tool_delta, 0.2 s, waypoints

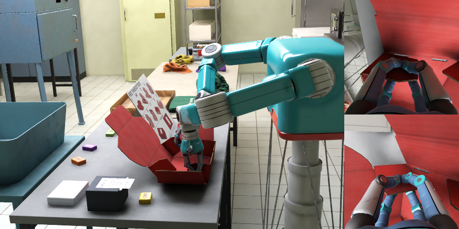R -2 647 1809, -54 84 5, 53 38 -75, 1, tips 0 -6 122, 6 0 122, 0 8 124, -7 0 122. L 53 662 1552, 9 100 -1, -76 7 -65, 0, tips 0 6 122, 8 0 124, 0 -6 122, -9 0 122. Base. Camera 714, -1 28 96, 100 4 0

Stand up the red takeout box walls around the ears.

R512517506503494499499t500529475i465500462m500459457r536500462 L499500510500499499500t500472476i459500456m501537461r537500462 B500500500
